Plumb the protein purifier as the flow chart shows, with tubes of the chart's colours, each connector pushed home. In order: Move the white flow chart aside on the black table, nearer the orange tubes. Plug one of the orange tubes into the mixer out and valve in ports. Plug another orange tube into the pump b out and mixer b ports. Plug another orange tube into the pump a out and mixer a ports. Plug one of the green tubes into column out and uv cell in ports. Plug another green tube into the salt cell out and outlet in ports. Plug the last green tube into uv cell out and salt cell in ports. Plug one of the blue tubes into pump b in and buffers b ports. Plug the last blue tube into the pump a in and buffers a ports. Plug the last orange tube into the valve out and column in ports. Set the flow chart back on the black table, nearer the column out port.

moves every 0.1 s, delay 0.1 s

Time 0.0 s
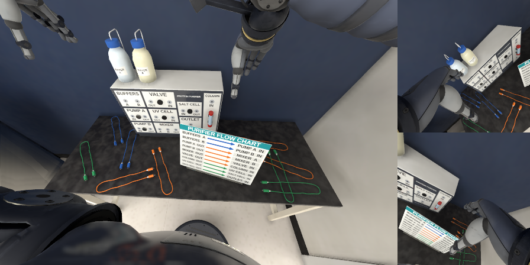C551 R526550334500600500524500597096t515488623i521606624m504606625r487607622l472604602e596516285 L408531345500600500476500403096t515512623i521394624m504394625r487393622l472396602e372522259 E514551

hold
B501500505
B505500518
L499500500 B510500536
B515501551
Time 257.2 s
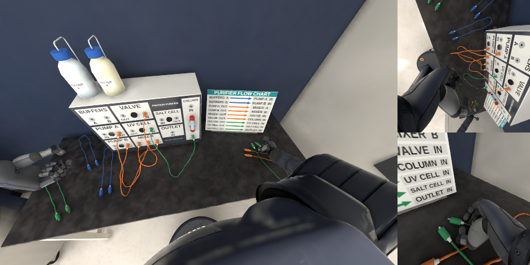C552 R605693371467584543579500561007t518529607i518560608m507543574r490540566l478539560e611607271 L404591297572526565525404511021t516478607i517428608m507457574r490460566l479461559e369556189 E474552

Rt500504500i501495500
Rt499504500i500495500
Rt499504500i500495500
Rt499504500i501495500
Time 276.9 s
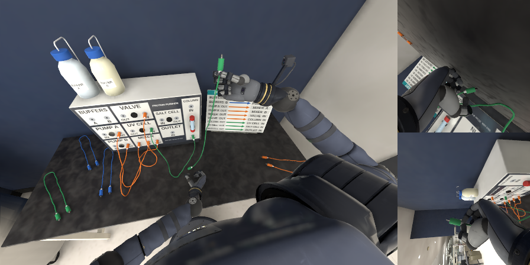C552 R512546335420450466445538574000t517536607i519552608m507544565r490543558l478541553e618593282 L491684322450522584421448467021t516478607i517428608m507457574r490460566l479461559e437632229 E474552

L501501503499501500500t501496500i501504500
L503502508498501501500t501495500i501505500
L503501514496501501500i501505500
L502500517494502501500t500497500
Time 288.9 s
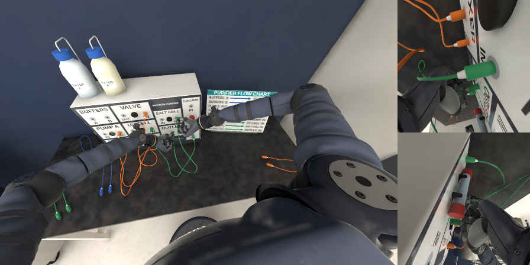C552 R471626364404491528486598483000t515536607i519553608m507545563r490543556l478542551e585566334 L467654362578521559515402515000t518462606i519449608m506455562r490457556l478458551e404586271 E474552

R500499496
R500499495 Lt501493496
R500500496 Lt501496498i501505497
Lm500500501r500500501
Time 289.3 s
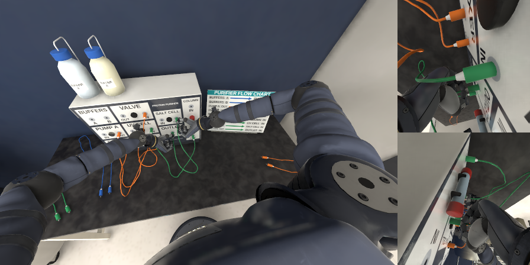C552 R471626362405490529485598484000t516536607i519552608m507545563r489543556l478542551e585564333 L467655361578521558515402515000t517462606i519449608m506455562r490457556l478458551e403586270 E474552

Lm500501503l501501501
R500500497 Lr500501502l501501502
Lm500501503r500501502
Lm500500503r500501502l500501502
Rt502507496i502493496m500500501r500500501l500500501 Lt501497499i501503498m500500502r500500502
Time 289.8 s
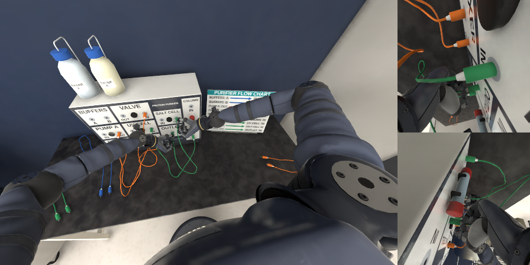C552 R471626362405490528485598484000t517536607i519552608m507545563r489543556l478542551e585564333 L467655361578521559515402515000t517462606i519449608m506456566r490458558l479459553e403586270 E474552

R501500497t501500498i500503498m500500503r500498504 Lt500504500i499494500m500501503r500500502l500500502
R502500497t500490500i498514500m500499508r501496505l501499504 L499499500t500512501i498484500m500502504r500500504l500500502
R503501498t499487500i496519499m499498510r500498508l502497506 L499499499t499515501i497481500m500502504r500500504l501502503
R506501498t499487501i497516500r500499506l501498507 L497499496t499512501m500501503r500500502l501502503
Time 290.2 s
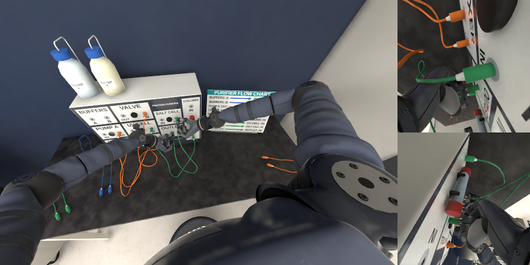C552 R471626362405490528485598484006t517531606i519560608m507544568r490540560l478541553e586564333 L466655361578521559515402515006t517469607i518438608m506458570r490458562l478460556e403586270 E474552

R513502497 L492499494t499506500m500498504r500500502l501501503
R522500493501498500500t500498500r500500502l500500502 L490498488500500499500t500502499i500498499m500498503
R529494487502494500500 L493498480501499496500
R533484483506487498500 L500499471502499494500r500501501
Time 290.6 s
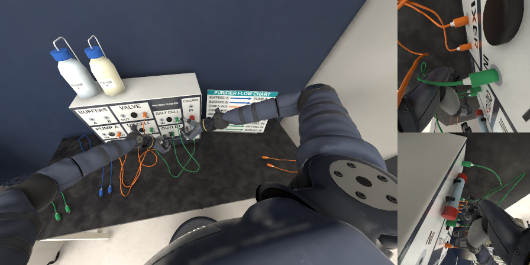C552 R478626359404490526486598485021t517522607i517572607m506543574r490540566l478539559e595566327 L463654357578520559514402515020t517478607i517428608m506456574r490459565l479462559e398585266 E474552

R531471481513476493500 L509500465503498491500
R526463484519469489500 L516497463503498489500r500501501
R523464490522469484500 L520493462503498488500
R521467495524473481500 L513480464502501492500
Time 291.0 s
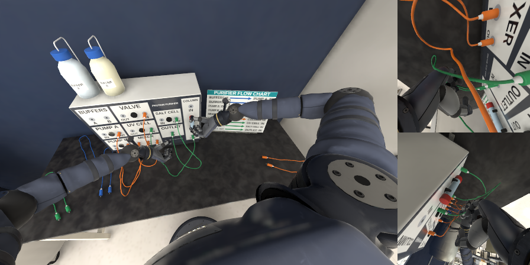C552 R491615351400500490500600503021t517522607i517572607m506543574r490540566l478539559e605558321 L467653343578507562500401511021t517478606i517428607m506456574r490460566l479462559e389588256 E474552

R521469498526476478500 L499462465502508500500e473468485
R522469498527479476500 L485447467502513507500
R522468499529484476500 L478443469502514511500
R519468498528488478500e502481496 L474443470503513514500
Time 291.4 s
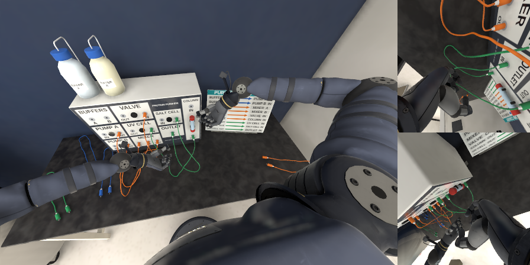C552 R501603349415540466524587544021t517522607i517572607m506543574r490540566l478539559e608551318 L466636328585507553503400509021t517478606i517428607m506456574r490460566l479462559e378572248 E474552

R516472497525493481500e501483497 L472443470503513515500
R512478497521497484500e500489499 L471443470503512517500
R507486498516500489500 L471443469504510519500
R503492499510501494500 L472444469504508521500
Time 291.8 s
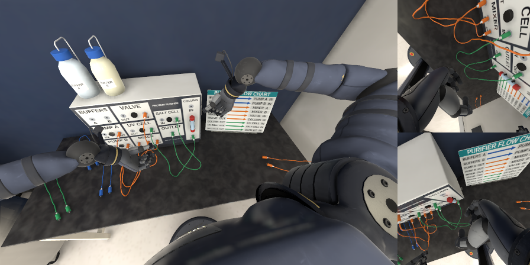C552 R509594349432570479538558572021t517522607i517572607m506543574r490540566l478539559e609546317 L455612314589525539527404502021t517478606i517428607m506456574r490460566l479462559e370552234 E474552

R501497500504500497500 L472444468504507523500
R500499500501500499500 L472444468505506524500
L473444469506504525500e500467465
L475447470506502525500e503469469
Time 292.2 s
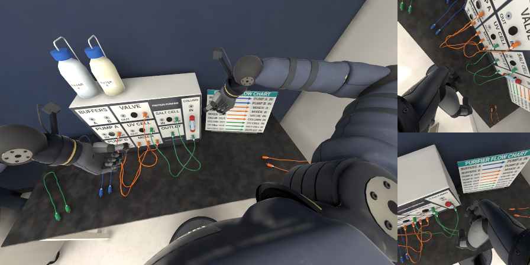C552 R509593349435574484541552575021t517522607i517572607m506543574r490540566l478539559e608545317 L442590300579551534557418492021t517478606i517428607m506456574r490460566l479462559e368537218 E474552

L479453474505500523500
L483463479505499520500
R500500501 L488473486504498517500
L492483493503498512500
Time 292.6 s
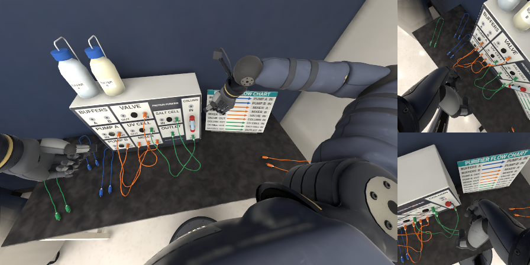C552 R509593349435574484541552575021t517522607i517572607m506543574r490540566l478539559e608545318 L433573290559570539579441486021t517478606i517428607m506456574r490460566l479462559e370529210 E474552

L497492498502499506500
hold
hold
hold
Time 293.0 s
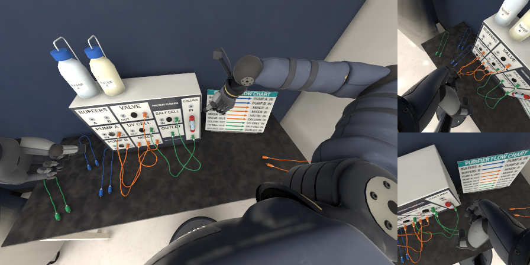C552 R509593349435574484541552575021t517522607i517572607m506543574r490540566l478539559e608545317 L432570289553574542584448486021t517478606i517428607m506456574r490460566l479462559e370527210 E474552

hold
hold
L500500500 B500500497
B500500490
B500500482
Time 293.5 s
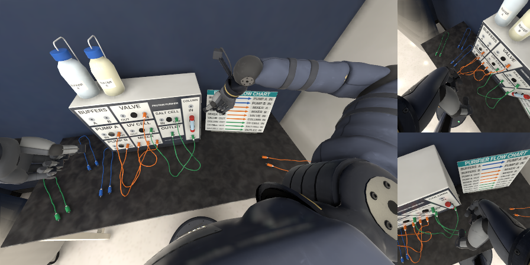C552 R509593349435574484541552575021t517522607i517572607m506543574r490540566l478539559e609545317 L432570289553574542584448486021t517478606i517428607m506456574r490460566l479462559e370527210 E474552

B500500474
R502500500 B500500467
B500500460
B500500453
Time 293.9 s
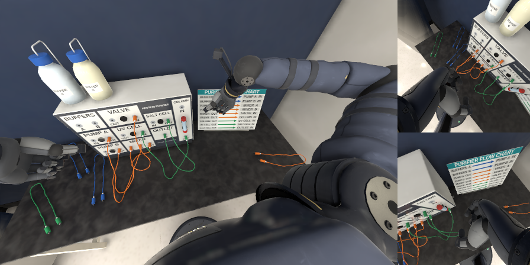C552 R509593349435574484541552575021t517522607i517572607m506543574r490540566l478539559e609545317 L432570289553574542584448486021t517478606i517428607m506456574r490460566l479462559e370527210 E474552

L501500500 B500500447
B500500441
R501500500 B500500436
B500500432
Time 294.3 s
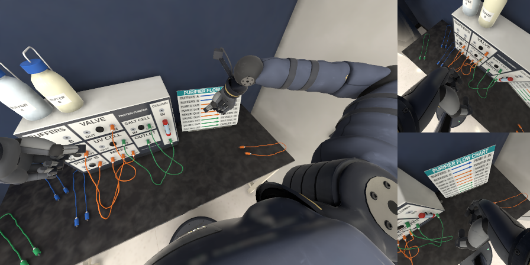C552 R509593349435574484541552575021t517522607i517572607m506543574r490540566l478539559e609545317 L432570289553574542584448486021t517478606i517428607m506456574r490460566l479462559e370527210 E474552

B500500428
B500500424
B500500420
L501500500 B500500418
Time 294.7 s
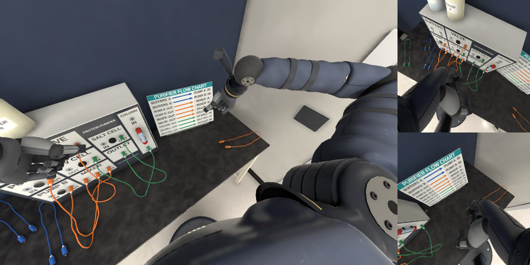C552 R509593349435574484541552575021t517522607i517572607m506543574r490540566l478539559e609545317 L432570289553574542584448486021t517478606i517428607m506456574r490460566l479462559e370527210 E474552

B500500416
B500500415
L500499500 B500500415
R501499499 B500500415
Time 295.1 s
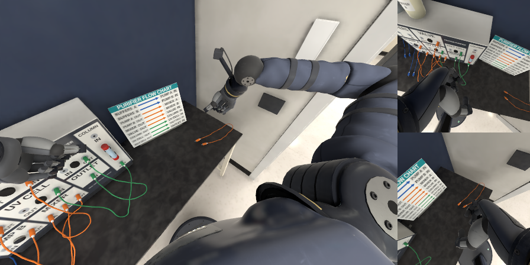C552 R509593349435574484541552575021t517522607i517572607m506543574r490540566l478539559e609545317 L432570289553574542584448486021t517478606i517428607m506456574r490460566l479462559e370527211 E474552

B500500417
B500500419
B500500421
B500500424
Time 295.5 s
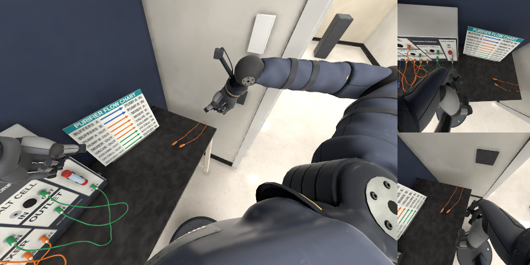C552 R510592349435574484541552575021t517522607i517572607m506543574r490540566l478539559e609545317 L432570289553574542584448486021t517478606i517428607m506456574r490460566l479462559e370527211 E474552

B500500428
B500500433
R499500500 B500500438
B500500444
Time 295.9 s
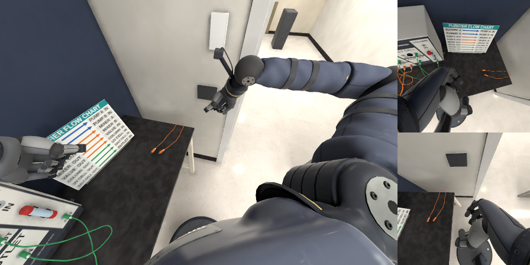C552 R509592349435574484541552575021t517522607i517572607m506543574r490540566l478539559e609545317 L432570289553574542584448486021t517478606i517428607m506456574r490460566l479462559e370527211 E474552

L499500499 B500500450
B500500457
R499500499 B500500463
B500500470
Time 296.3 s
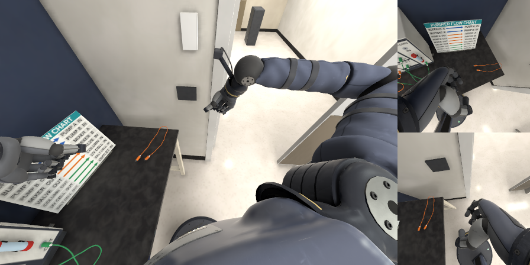C552 R509593349435574484541552575021t517522607i517572607m506543574r490540566l478539559e609545317 L432570289553574542584448486021t517478606i517428607m506456574r490460566l479462559e370527211 E474552

B500500477
L499500499 B500500486
R498500500 B500500493
B496500498
